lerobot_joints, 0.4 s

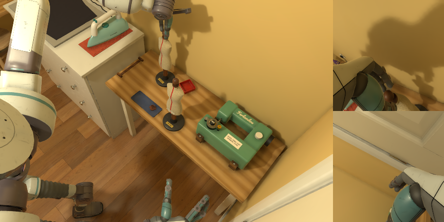R joints 27 17 -9 136 19 -31 95, 641 -82 1022, 50 86 12, 86 -51 1, 119, tips 21 -14 152, 30 130 154, 6 130 155. L joints 13 125 7 99 -93 86 -68, 639 654 1123, 1 -1 -100, 5 -100 1, 37, tips 21 -29 154, 34 -86 154, 8 -86 154. Torso joints 394. Base. Camera 544 -291 1930, 6 52 -85, 99 -10 0
{"right_j1.pos": 26.6, "right_j2.pos": 17.0, "right_j3.pos": -9.2, "right_j4.pos": 135.7, "right_j5.pos": 18.6, "right_j6.pos": -31.4, "right_j7.pos": 95.3, "right_grip.pos": 100, "right_thumb_x.pos": 21.3, "right_thumb_y.pos": -13.6, "right_thumb_z.pos": 151.9, "right_index_x.pos": 29.9, "right_index_y.pos": 129.6, "right_index_z.pos": 153.6, "right_middle_x.pos": 5.7, "right_middle_y.pos": 130.2, "right_middle_z.pos": 154.5, "left_j1.pos": 13.3, "left_j2.pos": 124.7, "left_j3.pos": 7.5, "left_j4.pos": 99.2, "left_j5.pos": -93.1, "left_j6.pos": 85.6, "left_j7.pos": -68.2, "left_grip.pos": 31, "left_thumb_x.pos": 21.3, "left_thumb_y.pos": -29.0, "left_thumb_z.pos": 153.5, "left_index_x.pos": 33.8, "left_index_y.pos": -86.3, "left_index_z.pos": 154.3, "left_middle_x.pos": 8.5, "left_middle_y.pos": -86.4, "left_middle_z.pos": 154.4, "t1.pos": 393.9, "forward.pos": 0.0, "left.pos": 0.0, "turn_left.pos": 0.0}

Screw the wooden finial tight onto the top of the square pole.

{"right_j1.pos": 26.5, "right_j2.pos": 17.1, "right_j3.pos": -9.2, "right_j4.pos": 135.8, "right_j5.pos": 18.7, "right_j6.pos": -31.3, "right_j7.pos": 95.3, "right_grip.pos": 100, "right_thumb_x.pos": 21.2, "right_thumb_y.pos": -13.5, "right_thumb_z.pos": 151.9, "right_index_x.pos": 30.0, "right_index_y.pos": 129.5, "right_index_z.pos": 153.6, "right_middle_x.pos": 5.7, "right_middle_y.pos": 130.2, "right_middle_z.pos": 154.5, "left_j1.pos": 3.1, "left_j2.pos": 130.6, "left_j3.pos": 11.3, "left_j4.pos": 88.7, "left_j5.pos": -79.1, "left_j6.pos": 97.2, "left_j7.pos": -47.1, "left_grip.pos": 21, "left_thumb_x.pos": 21.3, "left_thumb_y.pos": -36.0, "left_thumb_z.pos": 153.5, "left_index_x.pos": 33.8, "left_index_y.pos": -81.4, "left_index_z.pos": 154.3, "left_middle_x.pos": 9.2, "left_middle_y.pos": -79.8, "left_middle_z.pos": 154.4, "t1.pos": 394.1, "forward.pos": 0.1, "left.pos": 0.0, "turn_left.pos": 0.0}
